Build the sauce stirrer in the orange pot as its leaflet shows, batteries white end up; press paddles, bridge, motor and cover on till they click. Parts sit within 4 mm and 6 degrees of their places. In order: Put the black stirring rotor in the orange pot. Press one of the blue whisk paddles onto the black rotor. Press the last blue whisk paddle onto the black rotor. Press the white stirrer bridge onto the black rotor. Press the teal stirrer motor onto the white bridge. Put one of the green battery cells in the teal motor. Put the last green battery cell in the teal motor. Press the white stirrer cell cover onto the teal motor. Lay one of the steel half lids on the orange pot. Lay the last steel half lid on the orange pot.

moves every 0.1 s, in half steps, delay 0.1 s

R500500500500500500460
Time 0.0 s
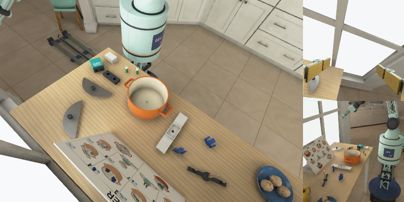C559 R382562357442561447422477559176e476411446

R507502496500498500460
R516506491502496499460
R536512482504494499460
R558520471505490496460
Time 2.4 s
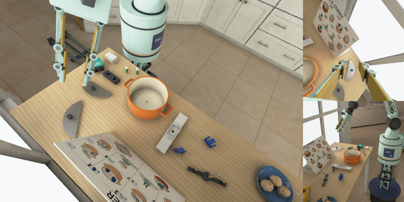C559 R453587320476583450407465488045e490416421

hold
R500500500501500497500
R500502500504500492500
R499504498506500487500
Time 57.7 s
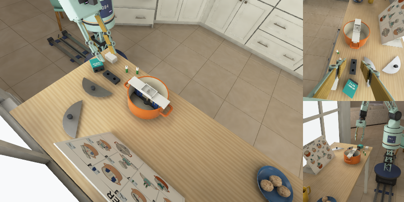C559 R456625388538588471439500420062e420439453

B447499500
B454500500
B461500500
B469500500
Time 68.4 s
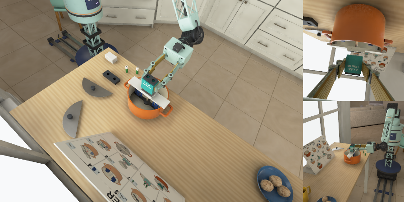C559 R514627350441516421580501440061e501528470

R503510501496500512500
R503510501495500510500
R503508501496500508500
R501508502
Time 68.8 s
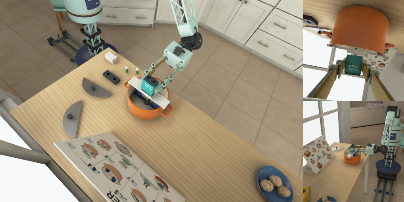C559 R514629350439510421579505439061e503535469

R500506500
R502502499
R506500500
R504500501502500493500
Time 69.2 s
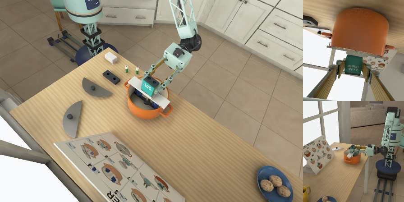C559 R515630350439509421579506439061e503538469

R498502501503500489500
R496502499504500486500
R496504499506500487500
R496504499504500492500
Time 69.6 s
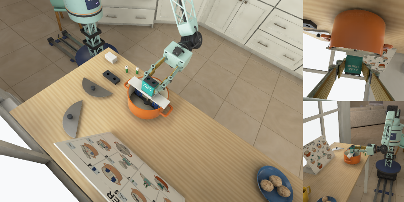C559 R514631350440516421580501440061e502533469

R497504499
R500508500
R498508501
R500506500
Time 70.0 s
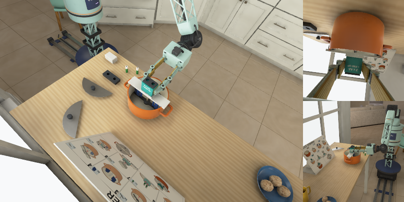C559 R514632350441517421580500440061e502532469

hold
hold
R498510501
R498516501
R500520500
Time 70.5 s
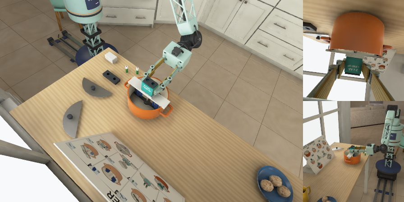C559 R514632350441517421580500440061e502533469

R500522500
R498522501
R498522501
hold
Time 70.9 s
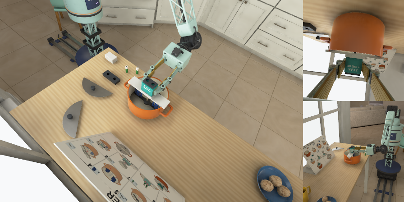C559 R514632349440515421580500440061e502535469

hold
R498514501
R498508501
R498504501
R498500501
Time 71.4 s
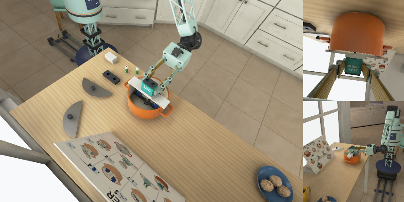C559 R514632349440515421580500440061e502534469

hold
R500500500504500499515
hold
hold
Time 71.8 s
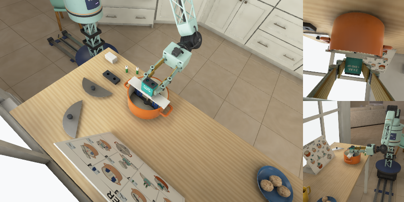C559 R514632349440516421580500440066e502534469

hold
hold
hold
R508494510
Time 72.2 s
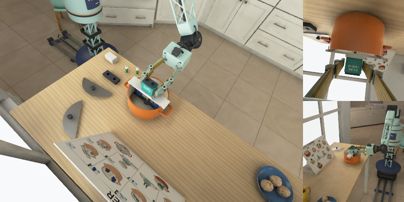C559 R514632349441517421580500440077e502533469

R516486524
R529472543501500497500
R533468555504502492462
R518472561508508479500
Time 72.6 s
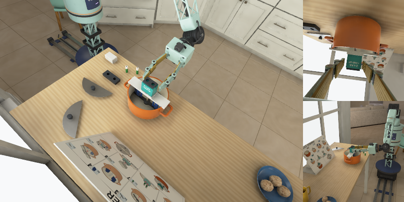C559 R518629356441518421580499440077e503529472

R494484559513512464500
R474494550522514451500
R464502543526516443500
R459506537529518440500
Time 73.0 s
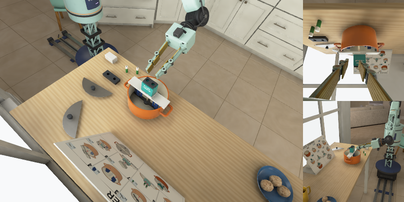C559 R516626367445540427574484435039e501510479

R459510535530518438500
R457508535532518437500
R456508533532518437500
R458510533534518436500
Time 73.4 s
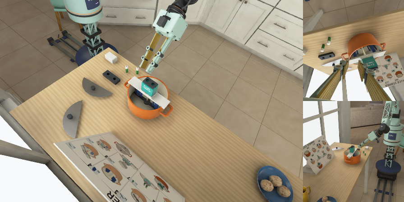C559 R508628375461572442557469424039e484484479

R457510531532516437500
R461508528527514443500
R466508524526512450500
R471508520524510456500
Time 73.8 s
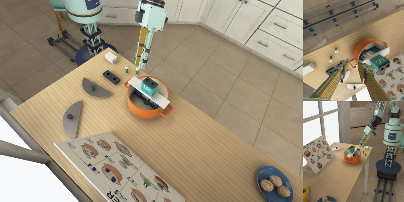C559 R500630381489590458534464413039e462465476

R475504513520508464500
R480504511516506472500
R484506509513506477500
R486506509510504480500
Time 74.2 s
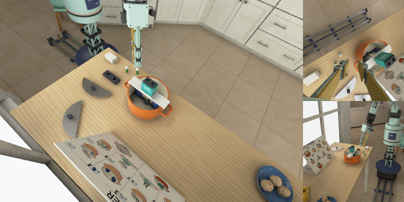C559 R495631384509595469521467408039e448458472

R487504506509504482500
R489504506508504485500
R489504506508502485500
R489502506508502485500
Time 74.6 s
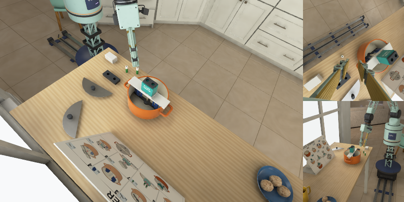C559 R493632386519594473515470406039e442457470

R491502505508502485500
R491504505506504485500
R492502507506504485500
R490502508508502485500
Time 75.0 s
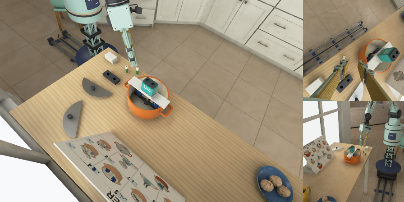C559 R491632388528593476509473404039e436456467

R488504508509502482500
R486506509508504480500
R487504511510506478500
R483506514512506471500
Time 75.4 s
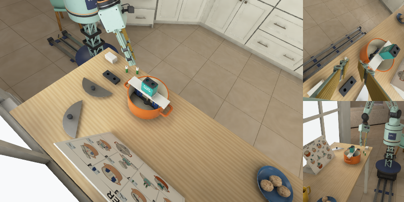C559 R488633389538590480503477403039e431457464

R478510516513506464500
R474510517515508461500
R471514522517510456500
R473522526519510454500
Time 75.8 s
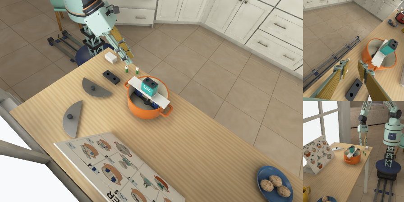C559 R484635393557581485493486401039e421460457

R482532521516508459500
R500540519513504468500
R514536512508502480500
R516526503
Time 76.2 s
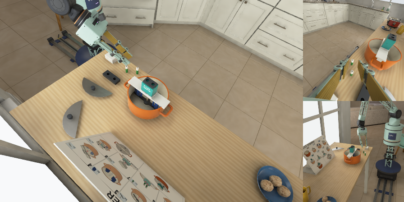C559 R482642397575565488485499401039e411474442

R513512500
R506506500
hold
hold
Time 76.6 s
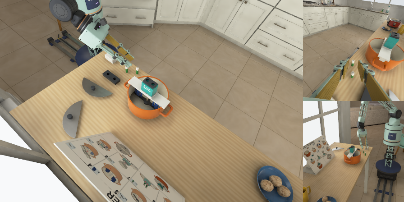C559 R483644397575565488485500401039e412476441

hold
R508506499
R520514498499500498500
R534526495
R542532494499500498500
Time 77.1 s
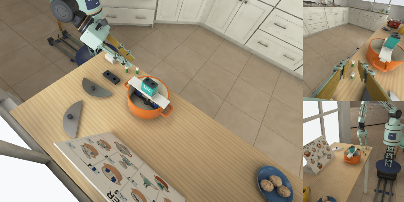C559 R486646396576564489485500401039e414479440

R541532497
R534526495
R522518497
R514512498
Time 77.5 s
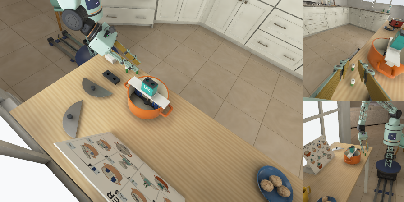C559 R494651396576564489486500401039e420484438

hold
R500500500
R500500500
R500500500500500500462
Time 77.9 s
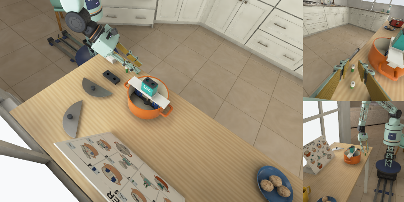C559 R495653395576564489485500401039e421486437

hold
hold
hold
hold
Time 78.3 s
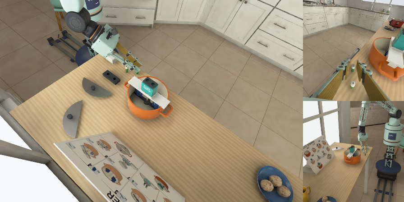C559 R495653395576564489485500401020e421486437

hold
hold
hold
R500486500
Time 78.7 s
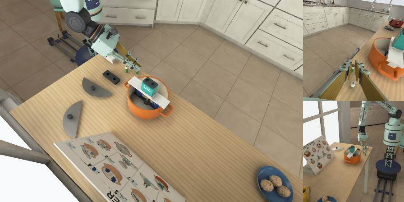C559 R495653395576564489485500401013e421486437

R501470497
R502442493500504500500
R506422485502506499500
R510404473503512501500
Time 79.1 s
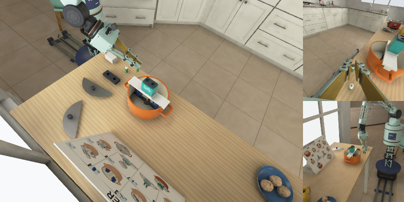C559 R496644394576563487483500401013e420481440

R515400457501518502500
R522404444500520500500
R525410435498522501500
R526414426498524501500
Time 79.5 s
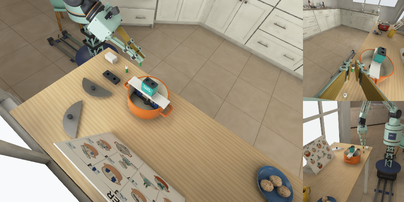C559 R499624385574564479471501404013e420465452

R528416424497526499500
R528422417497526499500
R531428416497526499500
R535434413497526499500
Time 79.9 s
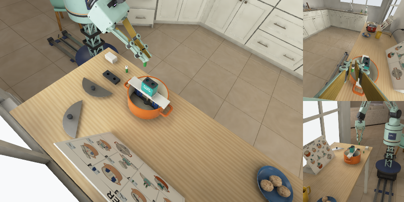C559 R505607368569565467456502410013e422457460

R534442411496526499500
R531462416496520499500
R527484428496516499500
R519516448497512499500
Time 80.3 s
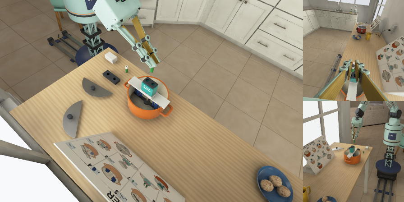C559 R512597349563565457442502418013e427458462

R512540471
R506544487495504497500
R501532497
R499516503
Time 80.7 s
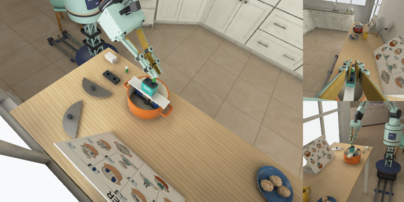C559 R514603345562564454440501420013e430462458

R500508500
R500504500
hold
hold
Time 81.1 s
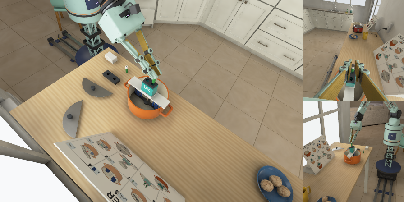C559 R514605345562564454440501420013e430464457

R500510500
R501520502
R500524500
R500522500
R500522500
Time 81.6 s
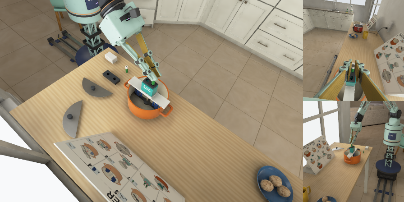C559 R514608345562564454440501420013e431465456

R501524502
R501524502
R500522500
R500520500
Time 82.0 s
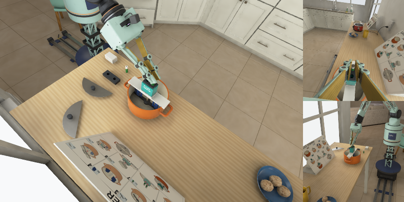C559 R514613345562564454440501420013e432468454

R500514500
R498508501
R498504501501500502500
hold
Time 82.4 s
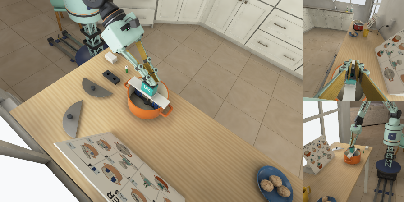C559 R514616345562564454440501420013e432470452

hold
R500502500500500500512
hold
hold
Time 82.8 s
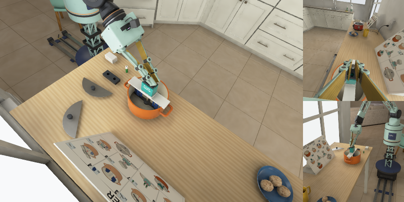C559 R514616345561564454440501420013e432470453

hold
hold
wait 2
R496490506
R487478511
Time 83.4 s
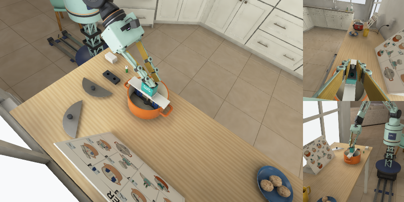C559 R514616345561564454440501420025e432470453

R471458522
R460448532500500500513
R447456551500498500500
R437476565
